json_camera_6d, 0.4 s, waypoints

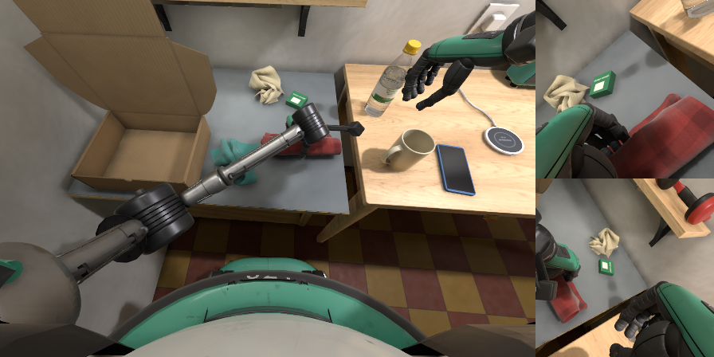R 293 -157 400, 0 46 89, -47 -79 40, 14, tips 15 32 124, 21 61 126, 4 61 126, -13 61 122, -27 64 110. L 107 -111 620, 0 45 89, -8 89 -45, 52, tips 17 -3 124, 21 -70 126, 3 -69 126, -12 -68 122, -28 -64 110. Base. Head 0 55. Camera 542, 0 -45 -89
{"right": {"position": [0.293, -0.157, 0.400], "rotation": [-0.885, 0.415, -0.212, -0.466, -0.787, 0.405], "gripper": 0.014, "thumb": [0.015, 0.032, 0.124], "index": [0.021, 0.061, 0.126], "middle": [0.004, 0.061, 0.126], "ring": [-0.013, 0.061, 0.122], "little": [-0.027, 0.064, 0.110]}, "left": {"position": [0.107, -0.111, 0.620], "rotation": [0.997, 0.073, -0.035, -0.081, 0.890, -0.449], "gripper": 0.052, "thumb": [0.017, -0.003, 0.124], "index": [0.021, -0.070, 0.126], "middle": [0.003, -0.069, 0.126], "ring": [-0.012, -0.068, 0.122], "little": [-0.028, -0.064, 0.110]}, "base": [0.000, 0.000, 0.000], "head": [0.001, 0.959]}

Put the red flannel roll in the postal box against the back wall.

{"right": {"position": [0.293, -0.157, 0.400], "rotation": [-0.885, 0.415, -0.212, -0.466, -0.787, 0.405], "gripper": 0.014, "thumb": [0.015, 0.032, 0.124], "index": [0.021, 0.061, 0.125], "middle": [0.004, 0.062, 0.126], "ring": [-0.013, 0.061, 0.122], "little": [-0.027, 0.064, 0.109]}, "left": {"position": [0.107, -0.116, 0.609], "rotation": [0.996, 0.082, -0.039, -0.091, 0.888, -0.451], "gripper": 0.037, "thumb": [0.016, -0.029, 0.122], "index": [0.020, -0.057, 0.123], "middle": [0.004, -0.061, 0.124], "ring": [-0.012, -0.063, 0.121], "little": [-0.028, -0.064, 0.110]}, "base": [0.000, 0.000, 0.000], "head": [0.001, 0.959]}
